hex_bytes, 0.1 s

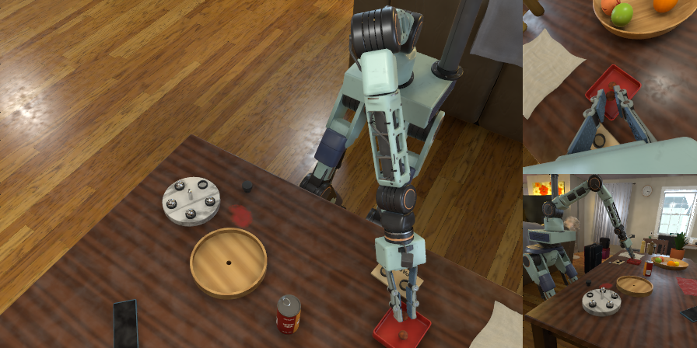R 328 1079 498, 13 81 -57, -97 0 -23, 20. Camera 1147, 0 76 65, 100 1 0

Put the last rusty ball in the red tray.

7CB80B845800800800E4F
